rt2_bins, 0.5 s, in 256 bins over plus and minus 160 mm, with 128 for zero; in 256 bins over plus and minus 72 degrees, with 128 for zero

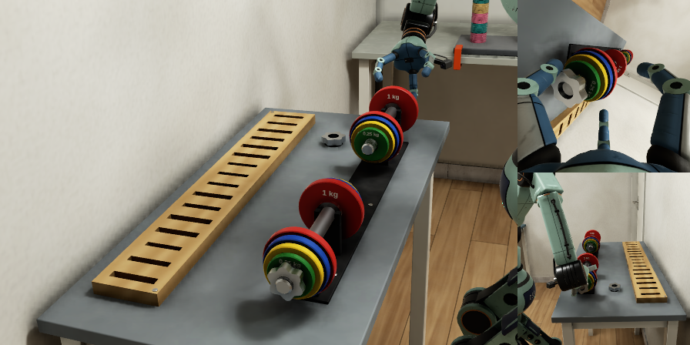R 294 -141 122, -7 92 -39, 15 40 91, 112, tips 0 -71 145, 53 30 146, -52 30 146. Base. Camera 0 1406 635, 36 -83 -42, -93 -37 -6

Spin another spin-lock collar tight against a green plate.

0 155 130 157 128 128 128 72 128 135 128 128 128 128 128 128 128 128 128 128
